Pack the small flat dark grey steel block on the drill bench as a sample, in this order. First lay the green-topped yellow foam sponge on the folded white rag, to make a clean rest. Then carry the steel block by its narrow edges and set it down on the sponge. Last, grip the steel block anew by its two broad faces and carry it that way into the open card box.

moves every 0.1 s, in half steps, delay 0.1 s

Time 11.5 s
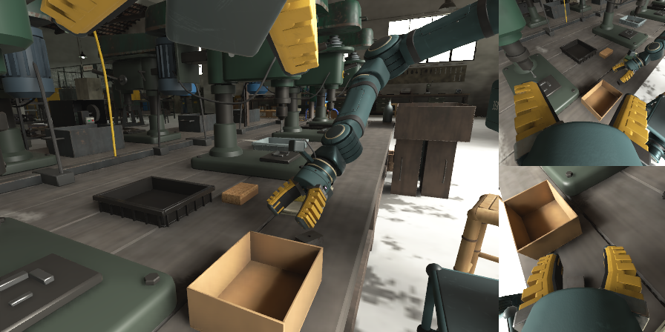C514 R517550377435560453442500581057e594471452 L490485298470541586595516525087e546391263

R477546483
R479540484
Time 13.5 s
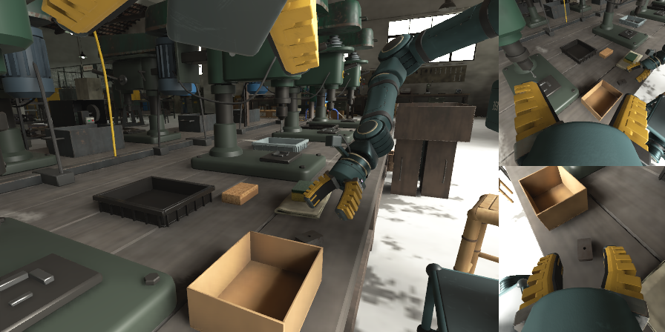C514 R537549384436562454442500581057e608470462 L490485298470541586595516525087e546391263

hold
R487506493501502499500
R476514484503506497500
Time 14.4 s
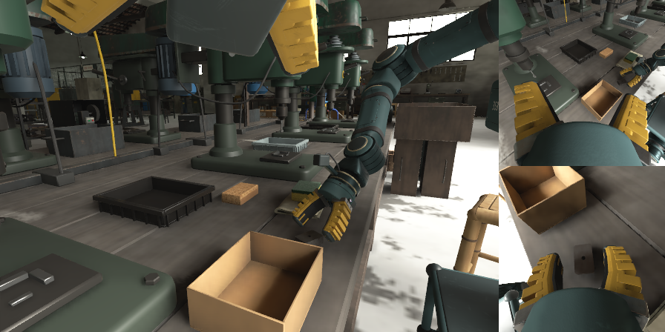C514 R529559379436563456444500583057e601478455 L490485298470541586595516525087e546391263

hold
hold
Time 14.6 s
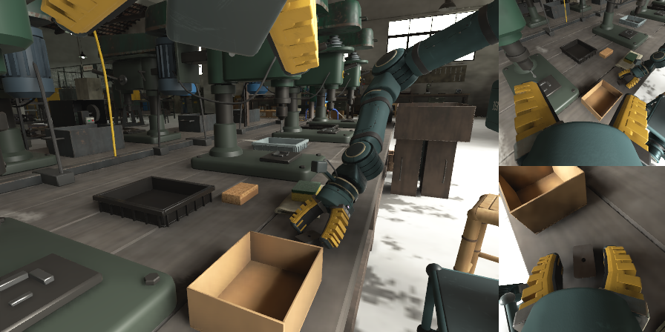C514 R528561378436563456444500583057e601480454 L490485298470541586595516525087e546391263

R500500500
hold
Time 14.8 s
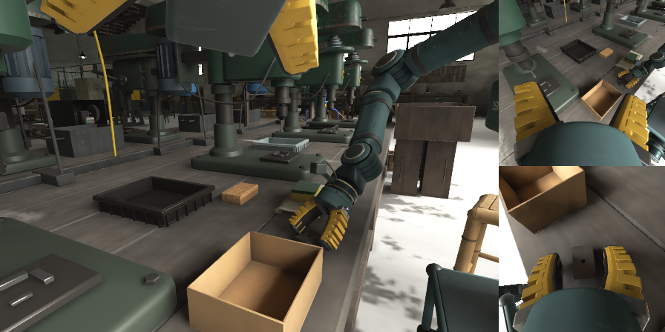C514 R528562378436563456444500583057e601481453 L490485298470541586595516525087e546391263

R500500500500500500461
R500500500
hold
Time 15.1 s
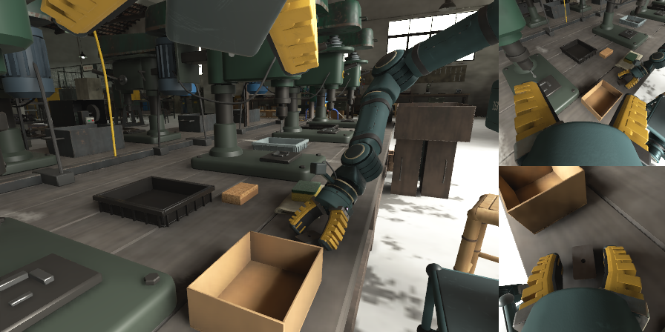C514 R528562378436563456444500583057e600481453 L490485298470541586595516525087e546391263

hold
hold
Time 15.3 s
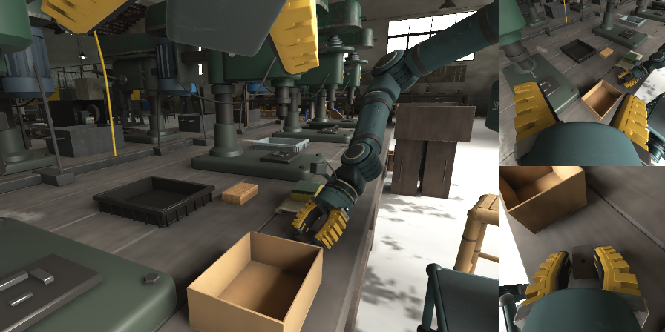C514 R528562378436563456444500583030e601481453 L490485298470541586595516525087e546391263

hold
hold
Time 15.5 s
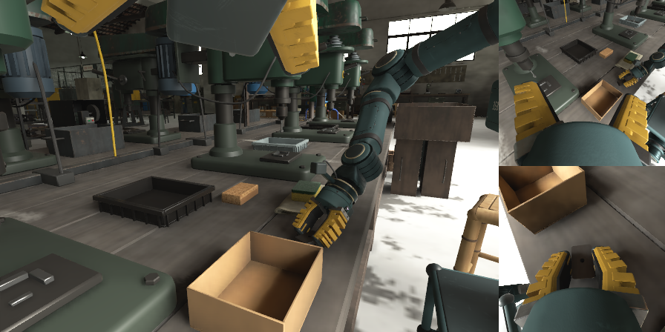C514 R528562378435563456444500583030e601481453 L490485298470541586595516525087e546391263

hold
R500480506499500499490
R503458517500498497500
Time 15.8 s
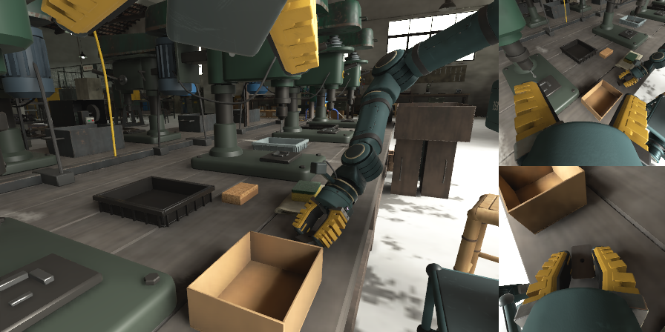C514 R528562378435563456444500583030e601481453 L490485298470541586595516525087e546391263

R507444541511490486500
R512442561521482473500
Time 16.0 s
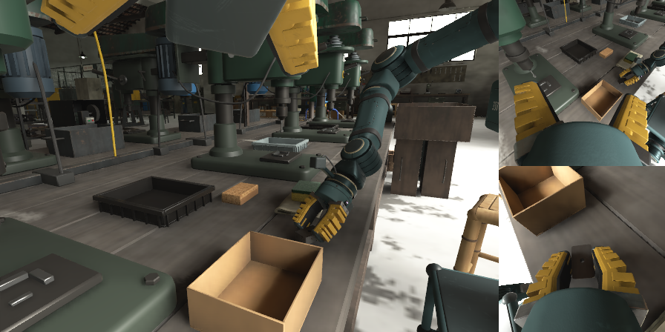C514 R529556381437564456443500582029e598469456 L490485298470541586595516525087e546391263

R510452564528476463500
R510466558531474461500
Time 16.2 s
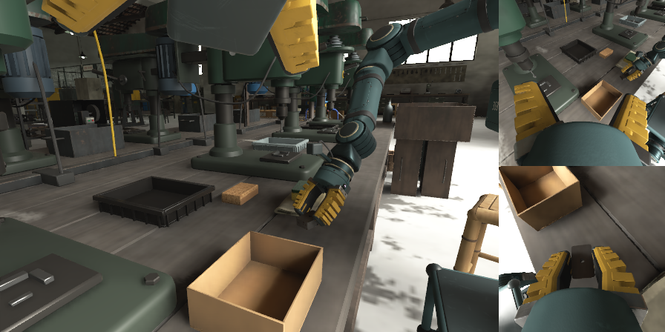C514 R530551387448574458437500578029e589448452 L490485298470541586595516525087e546391263

R508474557537474461500
R508478557540474463500
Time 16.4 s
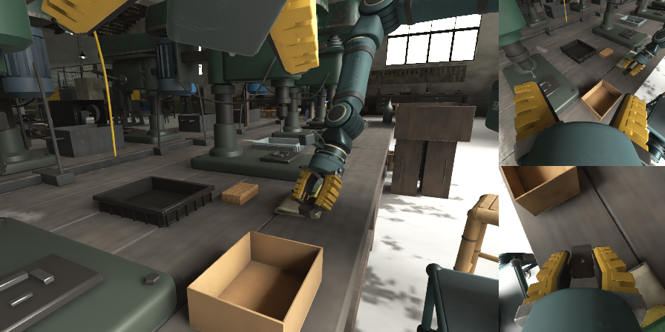C514 R531548393463585463430501571029e579431440 L490485298470541586595516525087e546391263

R505478562544472465500
R508480568547470465500
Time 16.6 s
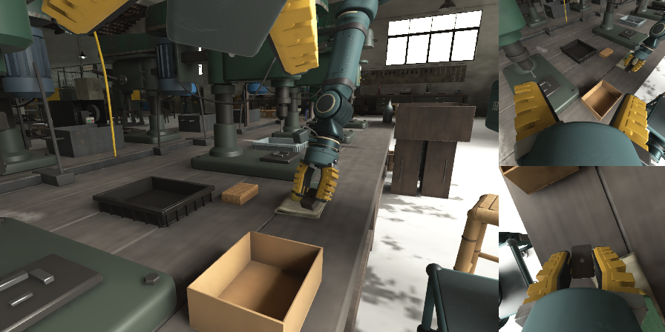C514 R532546399478594473423500564029e571420424 L490485298470541586595516525087e546391263

R510482572551470466500e450464333
R510484572554470469500e460492337
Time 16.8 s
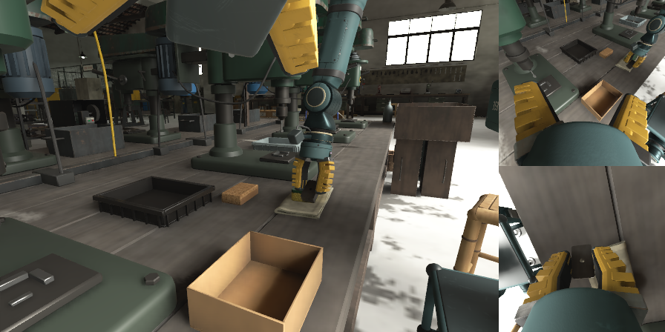C514 R533545404489598483418500557029e568417415 L490485298470541586595516525087e546391263

R511488571555470471500e468518346
R510490567557470475500
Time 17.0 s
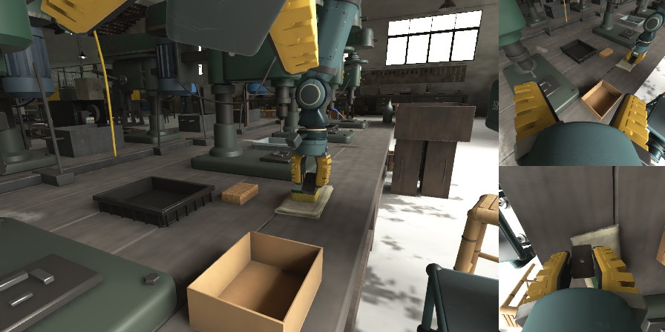C514 R534543412501600501412500548029e564416399 L490485298470541586595516525087e546391263

R510492564558468476500
R508496562558468482500
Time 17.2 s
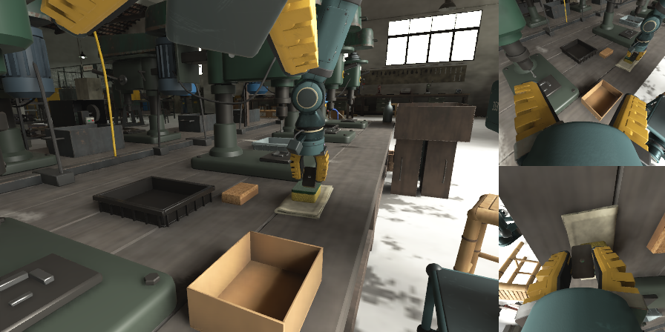C514 R536542421510596527406500535029e561423377 L490485298470541586595516525087e546391263

R508500559554472486500
R507506555544478490500
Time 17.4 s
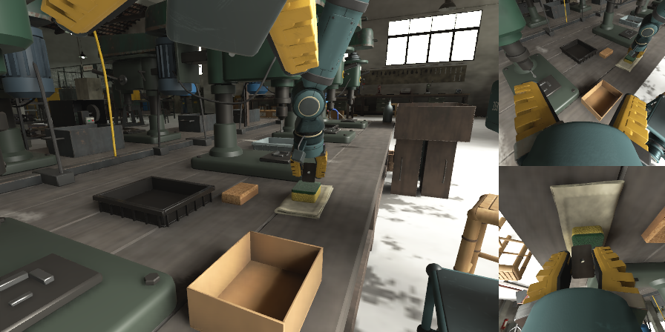C514 R537542426512590542404500527029e560427370 L490485298470541586595516525087e546391263

R505508545528486494500
R504508527514492497500
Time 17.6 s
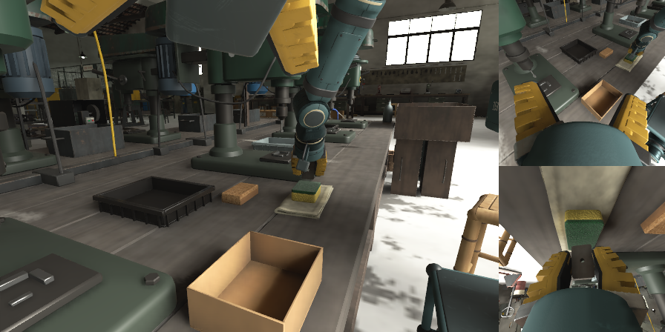C514 R538543433511580559402500518029e561438359 L490485298470541586595516525087e546391263

R501504513
hold
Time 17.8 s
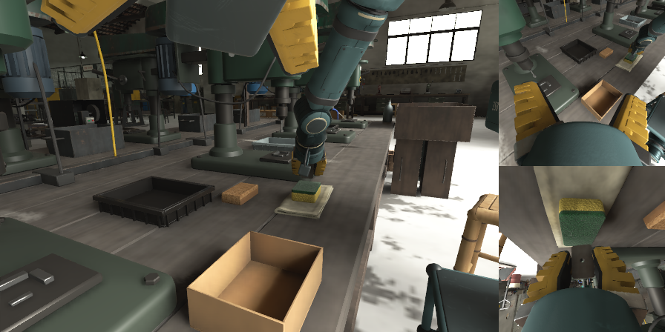C514 R538543435510578562401500516029e561440359 L490485298470541586595516525087e546391263

hold
hold
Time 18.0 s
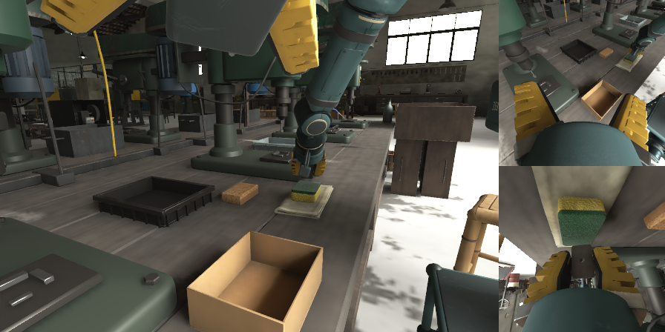C514 R538543435510578562401500516029e561440359 L490485298470541586595516525087e546391263

R500516500
R501532499
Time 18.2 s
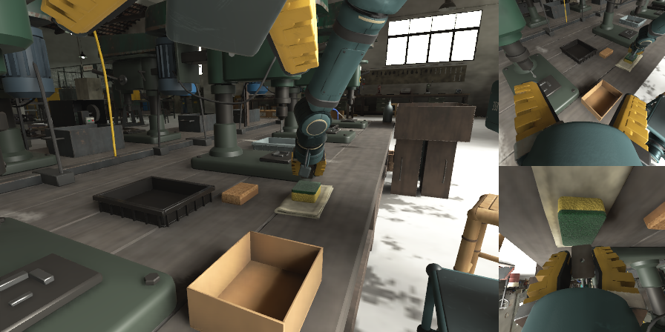C514 R538544435510578562401500516029e560441359 L490485298470541586595516525087e546391263

R501534499
R500524500
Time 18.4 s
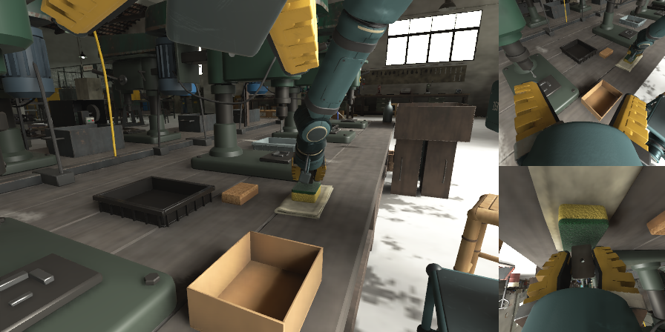C514 R538548435510578562401500516029e560444359 L490485298470541586595516525087e546391263

R500512500
R500504500
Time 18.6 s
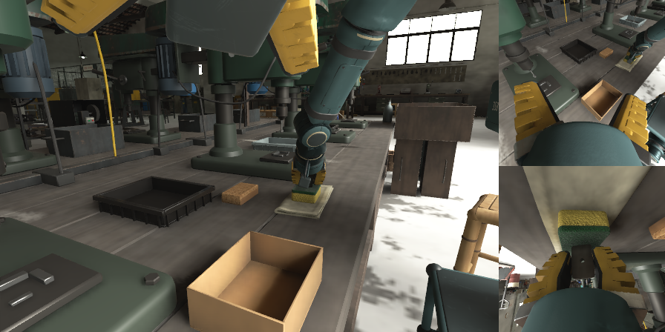C514 R538550435510578562401500516029e560446359 L490485298470541586595516525087e546391263

hold
hold
R500502500500500500532
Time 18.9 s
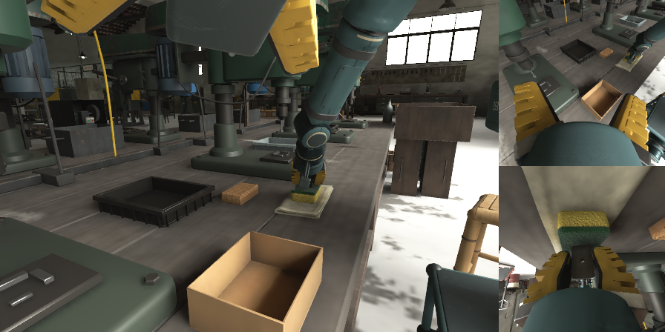C514 R538550435510578562401500516029e560446359 L490485298470541586595516525087e546391263

hold
hold
hold
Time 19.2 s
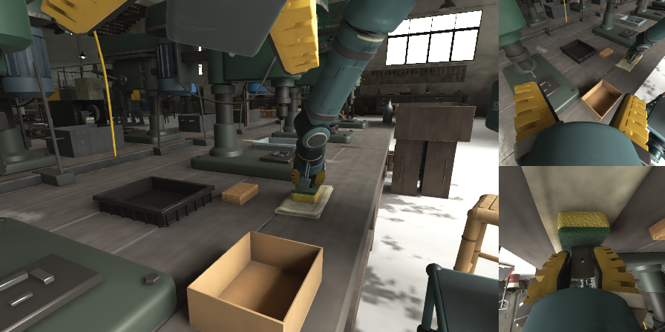C514 R538550435510578562401500516029e560447359 L490485298470541586595516525087e546391263

hold
hold
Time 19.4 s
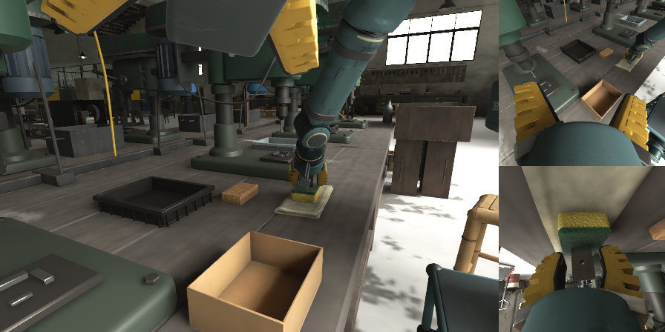C514 R538550435510578562401500516057e560447359 L490485298470541586595516525087e546391263

hold
hold
R500478492
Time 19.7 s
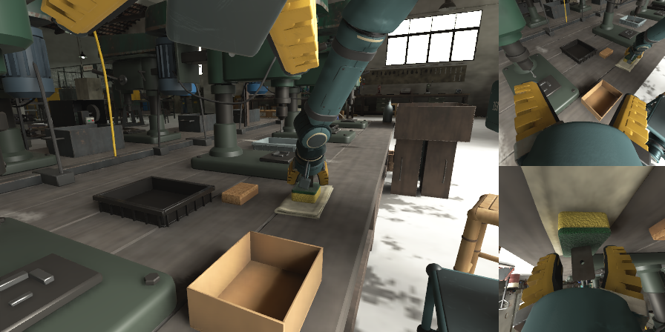C514 R538550435510578562401500516058e560447359 L490485298470541586595516525087e546391263

R500456486497504500500
R504442484486516503500
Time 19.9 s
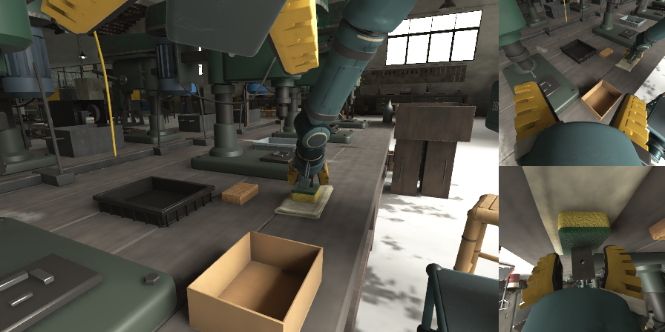C514 R538549435510578562401500516058e560445358 L490485298470541586595516525087e546391263

R509446489473532507500
R510456496465544513500
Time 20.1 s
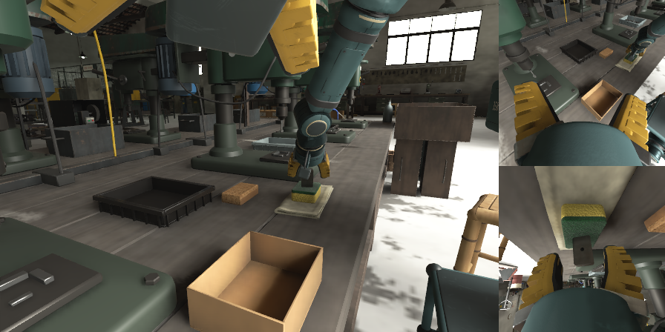C514 R538543433512580559402500520058e561438360 L490485298470541586595516525087e546391263

R510472499462550515500
R511482503460552520500
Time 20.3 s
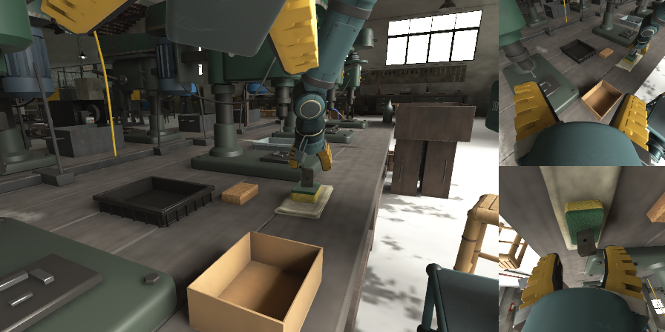C514 R540537432517589542408499539058e561423376 L490485298470541586595516525087e546391263

R508486506462552524500
R508488506464552527500
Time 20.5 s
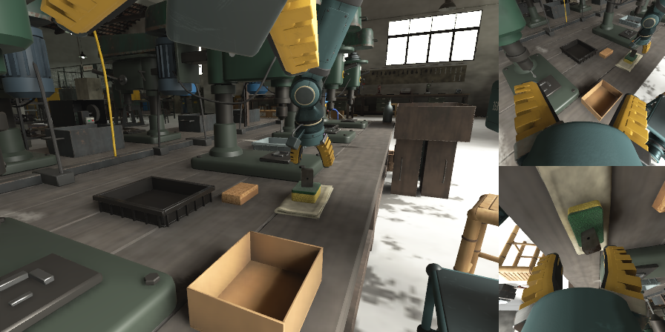C514 R540536432517594530415499552058e561419382 L490485298470541586595516525087e546391263

R508492506467552530488
R508494506470552532500
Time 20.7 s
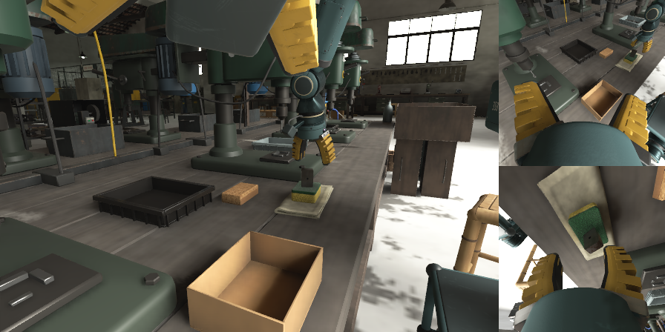C514 R541534432510599511429499571058e566411401 L490485298470541586595516525087e546391263

R511494509473552535500
R510496507477550537500
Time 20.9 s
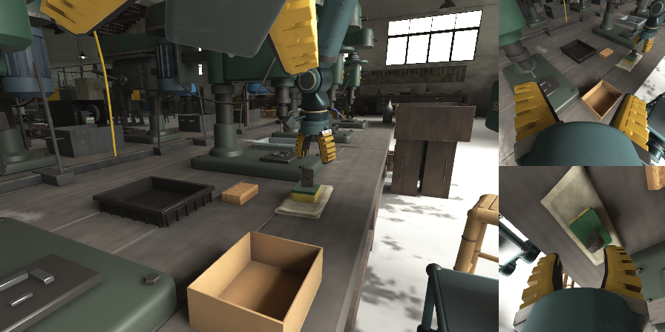C514 R542534433499600500444499583058e572408414 L490485298470541586595516525087e546392263

R508498509481550538500
R508500509486548540500
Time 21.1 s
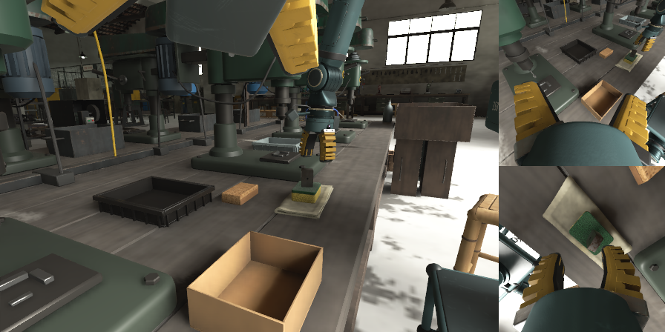C514 R543533434488599495457500590048e576407422 L490485298470541586595516525087e546392263

R508502509490546538500e611536649
R506502509494546540500e608558629
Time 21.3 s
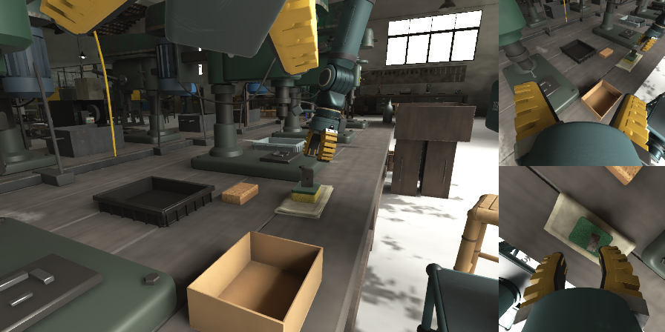C514 R544534434474596493473500596047e587408438 L490485298470541586595516525087e546392263

R501502507497548542500e608576615
R503504509498544538500
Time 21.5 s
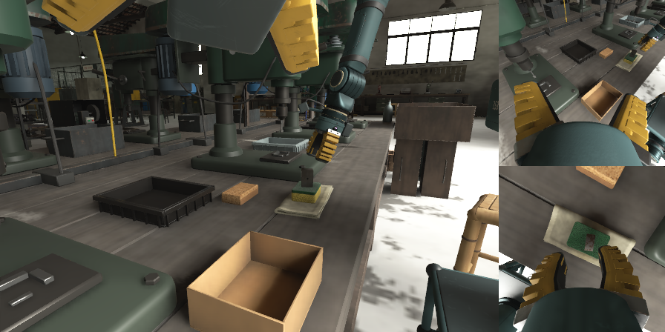C514 R545534436456590498494499600047e603417457 L490485298470541586595516525087e546391263

R503506509500534531500
R500508503501522521500
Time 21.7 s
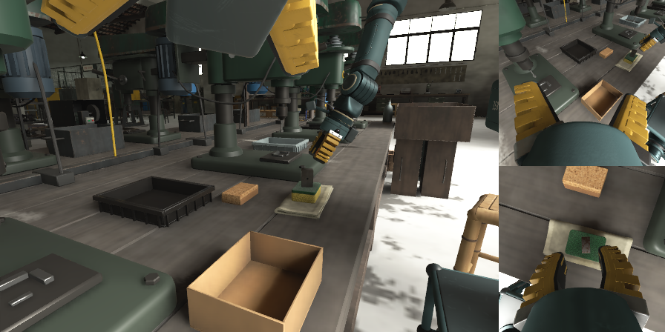C514 R545534437445584506510500600047e610424463 L490485298470541586595516525087e546391263

R499508501
R500506500500502503500
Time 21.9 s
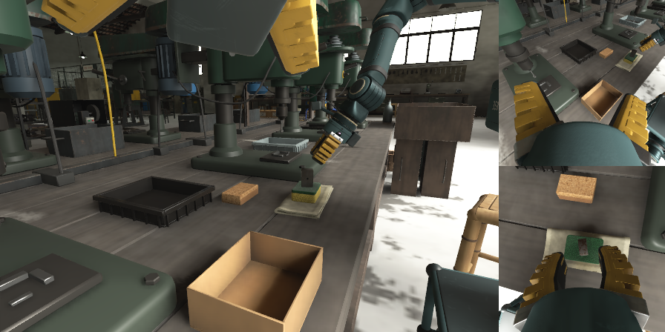C514 R545534437441581509515500599047e612427464 L490485298470541586595516525087e546391263

R500504500
hold
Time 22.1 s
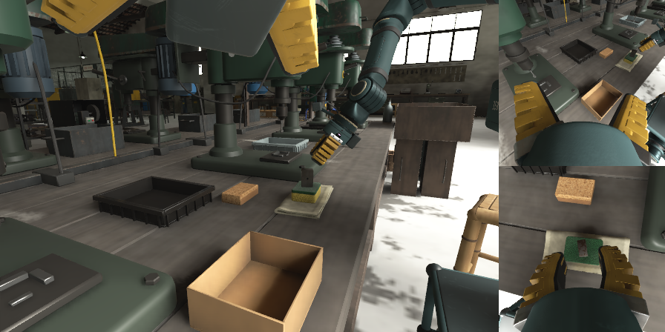C514 R545535437441580510516500599047e612428465 L490485298470541586595516525087e546391263

hold
R493520501500498500500
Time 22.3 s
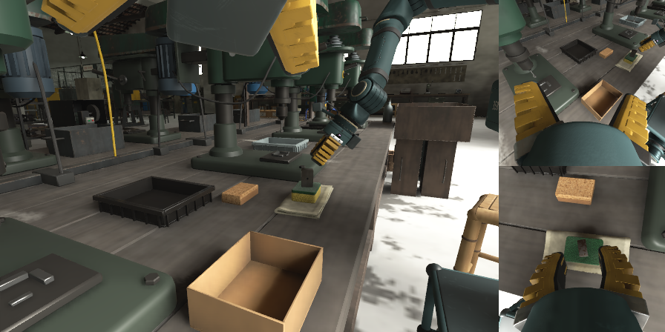C514 R545535437440580510516500599047e612429465 L490485298470541586595516525087e546391263

R484538504500494500500
R482548504500494500500
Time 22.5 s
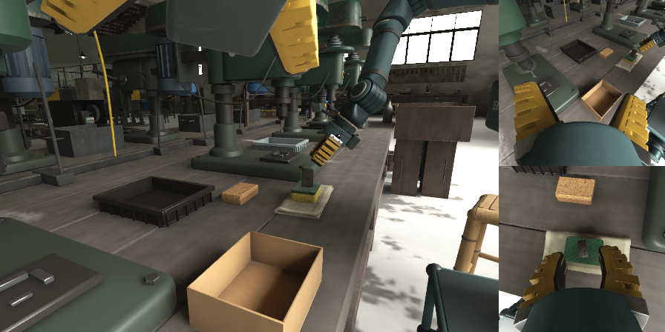C514 R544538437440580509515500599047e611432465 L490485298470541586595516525087e546391263

R480546503500496500500
R484536501
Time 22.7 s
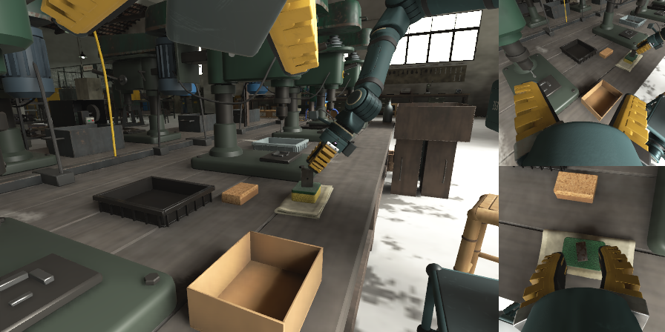C514 R542543438440580508513500599047e610437465 L490485298470541586595516525087e546391263

R489526500
R494514500
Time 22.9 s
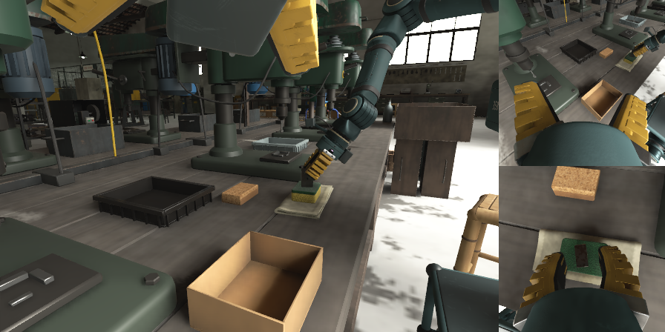C514 R540547438440580508513500599047e609440465 L490485298470541586595516525087e546391263

hold
hold
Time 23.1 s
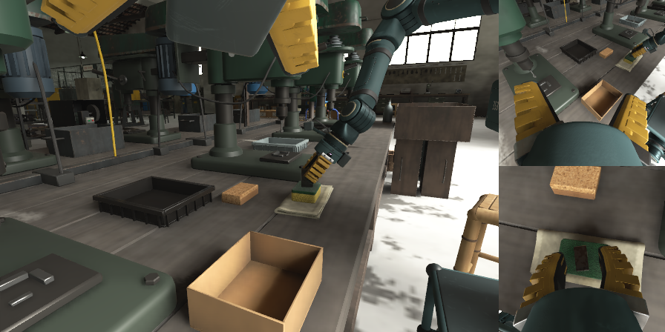C514 R540548438440580508513500599047e608441465 L490485298470541586595516525087e546391263

hold
R500500500500500500460
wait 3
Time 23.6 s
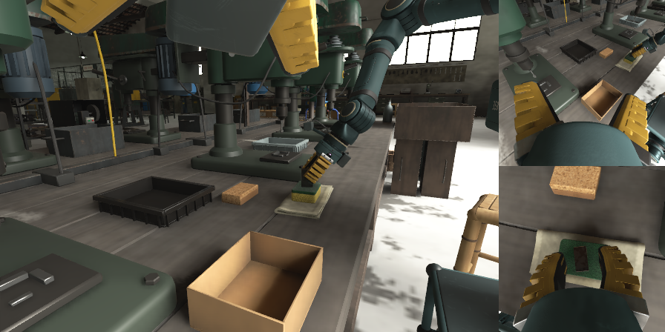C514 R540548438440580508513500599047e608441465 L490485298470541586595516525087e546391263

hold
hold
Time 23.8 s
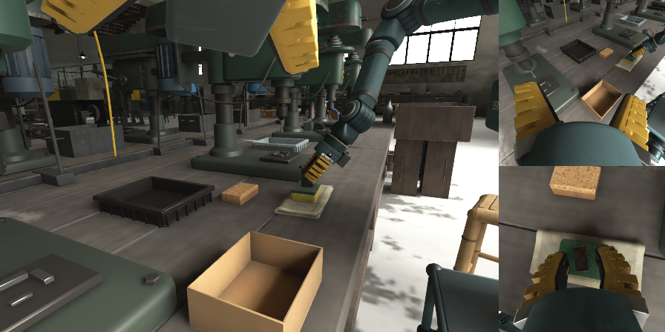C514 R540548438440580508513500599030e608441465 L490485298470541586595516525087e546391263

hold
hold
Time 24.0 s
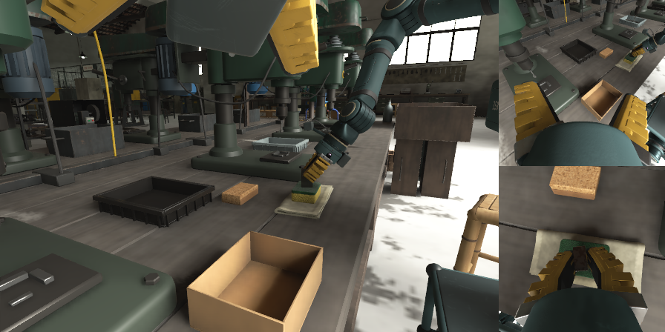C514 R540548438440580508513500599014e609441465 L490485298470541586595516525087e546391263

hold
R500500500500500500496
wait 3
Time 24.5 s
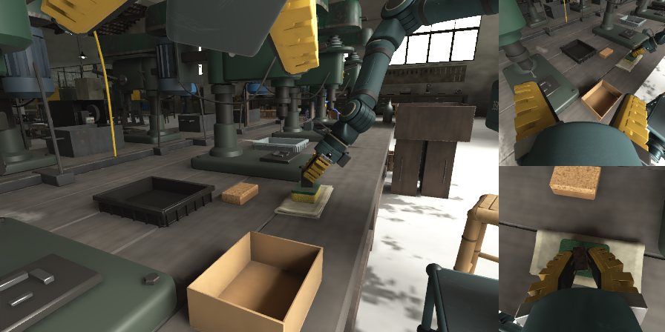C514 R540548438440580508513500599014e608441465 L490485298470541586595516525087e546391263

hold
hold
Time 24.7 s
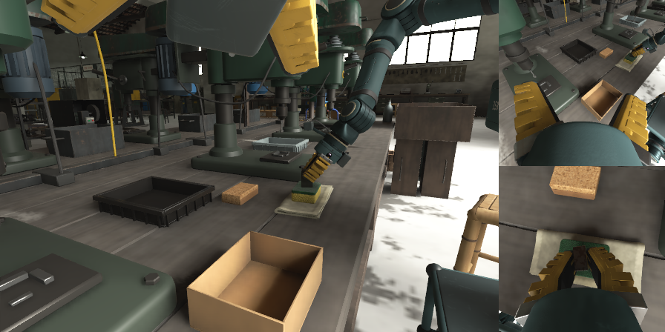C514 R540548438440580508513500599014e608441465 L490485298470541586595516525087e546391263

hold
R499478496
R494454486
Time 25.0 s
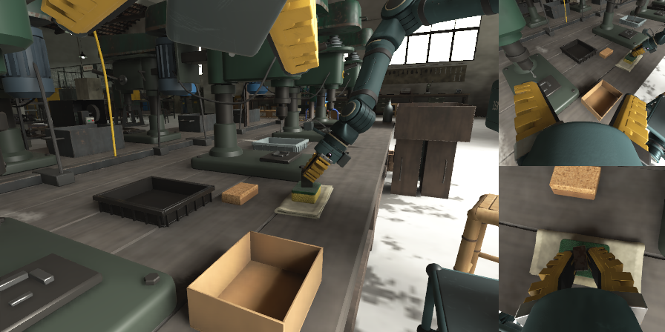C514 R540548438440580508513500599014e609440465 L490485298470541586595516525087e546391263

R483436460e472438477
R475430432500502500500
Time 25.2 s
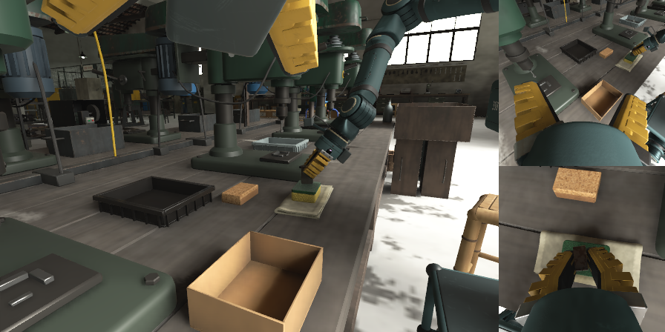C514 R539542436440580508513500599014e606433463 L490485298470541586595516525087e546391262

R467438409500506500500
R460452394500510500500
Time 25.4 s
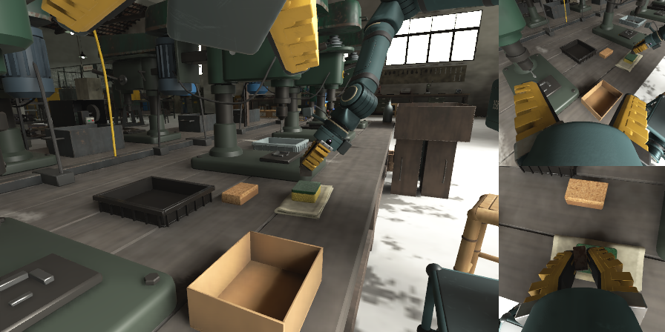C514 R536534428440580508514500599014e600428459 L490485298470541586595516525087e546391262

R458470387500512500500
R460480385500514500500
